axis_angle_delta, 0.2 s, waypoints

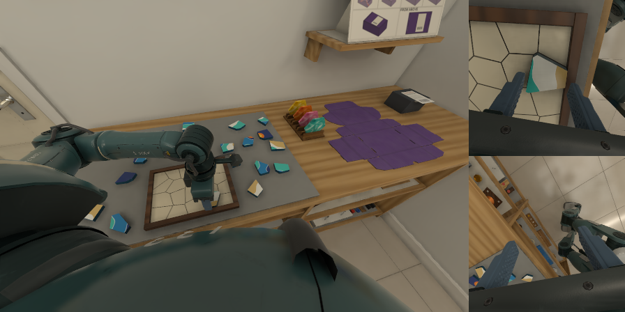R 311 -345 337, -1 0 -100, -96 -27 1, 80. L 296 174 53, 0 0 -100, -91 -40 0, 58. Base. Head 19 48. Camera 104 26 485, 63 22 -74, 33 -94 0

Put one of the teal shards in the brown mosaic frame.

right position: 0.0 0.0 0.0
left position: 1.5 -1.4 0.8; rotation: 0.00 -0.01 1.00 6.6
head: -0.1 -0.1
